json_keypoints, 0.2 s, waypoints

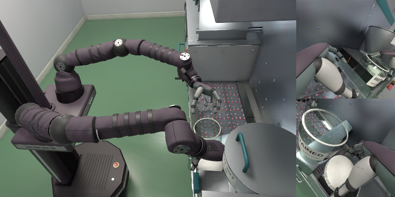R 823 -343 1103, 6 -2 -100, 94 35 5, 109, tips 15 -19 139, 21 105 141, 4 105 141, -13 104 136, -28 106 120. L 826 -111 1123, -7 -91 -40, -96 18 -23, 52, tips 15 7 140, 15 -84 138, 7 -35 80, -9 -32 70, -23 -32 63. Camera 707 -741 1822, -14 70 -70, 99 11 -9
{"right": {"points": [815.7, -341.1, 1222.7, 762.4, -366.0, 1099.9, 882.9, -320.8, 1106.0], "thumb": [14.6, -19.1, 139.3], "index": [21.5, 104.6, 140.8], "middle": [3.8, 104.8, 140.9], "ring": [-12.5, 103.7, 135.9], "little": [-27.6, 105.7, 120.3]}, "left": {"points": [834.8, -0.9, 1171.1, 791.6, -104.2, 1114.8, 860.3, -117.0, 1131.5], "thumb": [15.1, 7.3, 140.0], "index": [15.3, -83.9, 138.4], "middle": [6.7, -35.1, 79.9], "ring": [-8.8, -32.2, 70.4], "little": [-22.6, -31.7, 62.7]}}

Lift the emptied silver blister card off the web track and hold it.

{"right": {"points": [810.5, -340.2, 1242.1, 757.6, -364.9, 1118.5, 880.0, -319.0, 1126.4], "thumb": [14.6, -20.8, 138.7], "index": [21.4, 105.0, 140.7], "middle": [3.8, 105.5, 140.8], "ring": [-12.5, 105.6, 136.0], "little": [-27.6, 105.6, 121.3]}, "left": {"points": [838.4, 12.8, 1184.4, 798.2, -78.4, 1111.2, 852.6, -96.2, 1127.9], "thumb": [15.1, -2.6, 133.6], "index": [15.3, -76.9, 128.3], "middle": [6.7, -35.1, 79.8], "ring": [-9.0, -32.1, 70.1], "little": [-22.6, -31.7, 62.6]}}
